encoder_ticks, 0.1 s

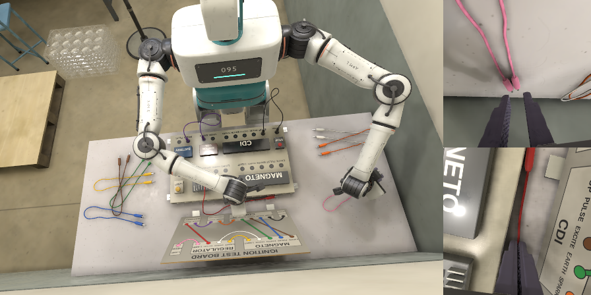R joints 78 9 -92 71 -99 82 148, 504 -14 13, 0 0 -100, 100 9 0, 1. L joints 95 46 -128 78 -106 95 -33, 437 532 47, -29 67 -68, -92 -39 0, 21. Torso joints 333. Base. Camera 653 -1 1017, -37 -6 -93, 6 99 -9
2940,2150,996,2859,916,2986,3731,1,3127,2575,587,2933,841,3133,1674,21,333,0,0,2048

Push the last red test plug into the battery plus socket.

2940,2150,996,2859,916,2986,3731,0,3127,2575,587,2932,842,3134,1674,21,333,0,0,2048
